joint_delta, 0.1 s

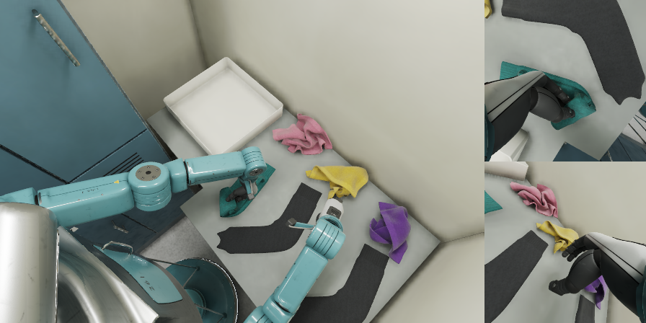R joints 27 12 3 102 12 -86 0, 541 -298 903, 0 0 -100, 100 0 0, 60, tips 15 9 124, 21 84 125, 4 84 125. L joints 73 -24 -81 13 68 -88 4, 445 -14 841, -65 44 -62, -52 35 78, 4, tips 13 -33 125, 20 -51 126, 3 -54 125. Torso joints 334. Base. Camera 266 -257 1744, 31 30 -90, 57 -82 -7

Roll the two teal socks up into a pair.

R501500500502500497500499t500500500i500500500m500501500 L507506456513547501508496t505467486i499519491m502510494 T498
